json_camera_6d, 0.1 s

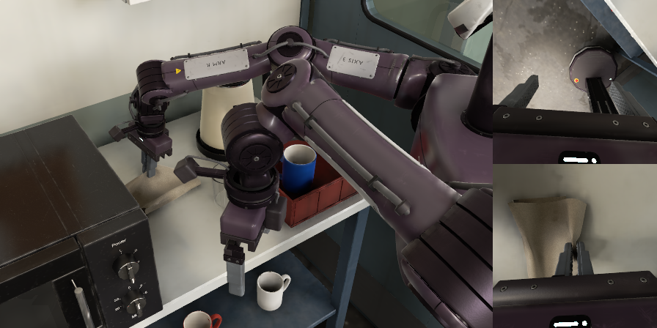R -239 15 1264, -14 77 63, -71 -52 48, 7. L 6 130 741, 0 77 64, 32 -61 73, 110. Camera 866, 1 -77 -64
{"right": {"position": [-0.239, 0.015, 1.264], "rotation": [-0.695, 0.376, -0.613, -0.706, -0.521, 0.480], "gripper": 0.007}, "left": {"position": [0.006, 0.130, 0.741], "rotation": [-0.948, -0.202, 0.245, 0.318, -0.605, 0.730], "gripper": 0.110}}

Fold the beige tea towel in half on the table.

{"right": {"position": [-0.237, 0.005, 1.263], "rotation": [-0.700, 0.394, -0.595, -0.699, -0.549, 0.458], "gripper": 0.005}, "left": {"position": [0.007, 0.130, 0.741], "rotation": [-0.948, -0.202, 0.245, 0.318, -0.604, 0.731], "gripper": 0.110}}
